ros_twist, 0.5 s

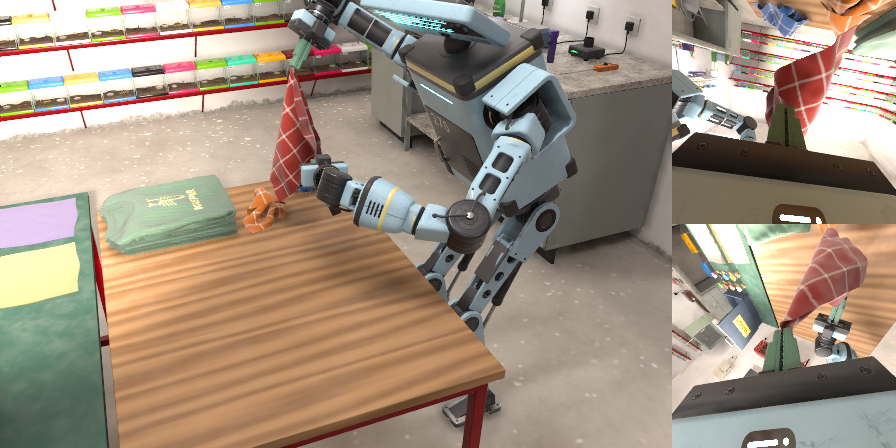R 524 -81 1248, 59 35 -73, -77 0 -63, 2. L 515 18 1011, -13 -98 -16, 99 -14 5, 2. Base. Camera 990 1420 1693, -30 -81 -50, -93 36 -2

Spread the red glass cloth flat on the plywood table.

right_twist: {linear: {x: -0.001, y: -0.040, z: -0.023}, angular: {x: 0.12, y: 0.20, z: 0.09}}
right_gripper: {position: 0.000}
left_twist: {linear: {x: 0.003, y: 0.069, z: 0.053}, angular: {x: 0.45, y: -0.15, z: 0.10}}
left_gripper: {position: 0.000}
cmd_vel: {linear: {x: 0.000, y: 0.000}, angular: {z: 0.000}}
